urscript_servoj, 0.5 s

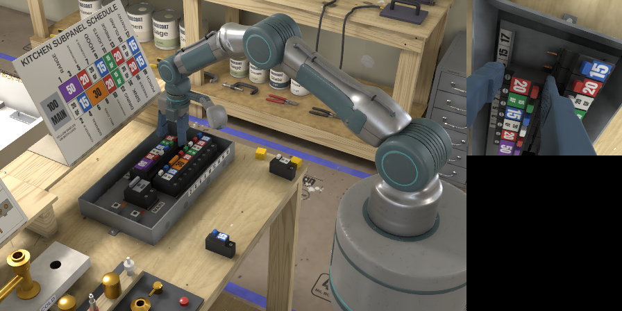R joints 11 65 62 0 53 -101, 732 -137 933, 1 0 -100, -100 1 -1, 57. Torso joints 312. Base. Camera -150 1102 2065, 39 -68 -62, -87 -49 0
servoj([0.1939, 1.1314, 1.0755, 0.0029, 0.9242, -1.7601])
rq_move(94)
set_torso([0.312])
set_base([0.000, 0.000, 0.0000])

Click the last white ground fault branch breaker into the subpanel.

servoj([0.2110, 1.0170, 1.2171, 0.0021, 0.8970, -1.5156])
set_base([0.000, 0.000, 0.0001])
